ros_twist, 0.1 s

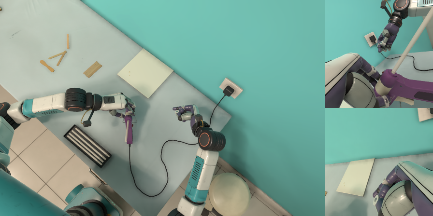R 637 -38 132, -29 85 -44, 92 11 -38, 0, tips 22 45 80, 18 49 119, 6 36 87, -9 31 78, -20 32 71. L 507 99 104, 20 -44 -88, -77 48 -41, 25, tips 16 -25 123, 22 -65 123, 4 -65 123, -13 -60 120, -28 -60 108. Camera 327 -149 1001, 30 17 -94, 64 -77 7

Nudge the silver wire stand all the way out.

right_twist: {linear: {x: -0.002, y: 0.168, z: 0.009}, angular: {x: 0.00, y: 0.00, z: 0.00}}
right_gripper: {position: 0.000}
right_thumb: {thumb_x: 0.000, thumb_y: 0.000, thumb_z: 0.000}
right_index: {index_x: 0.000, index_y: 0.000, index_z: 0.000}
right_middle: {middle_x: 0.000, middle_y: 0.000, middle_z: 0.000}
right_ring: {ring_x: 0.000, ring_y: 0.000, ring_z: 0.000}
right_little: {little_x: 0.000, little_y: 0.000, little_z: 0.000}
left_twist: {linear: {x: 0.142, y: 0.058, z: 0.079}, angular: {x: 0.13, y: -0.22, z: -0.23}}
left_gripper: {position: 0.010}
left_thumb: {thumb_x: 0.000, thumb_y: 0.000, thumb_z: 0.000}
left_index: {index_x: 0.000, index_y: 0.000, index_z: 0.000}
left_middle: {middle_x: 0.000, middle_y: 0.000, middle_z: 0.000}
left_ring: {ring_x: 0.000, ring_y: 0.000, ring_z: 0.000}
left_little: {little_x: 0.000, little_y: 0.000, little_z: 0.000}
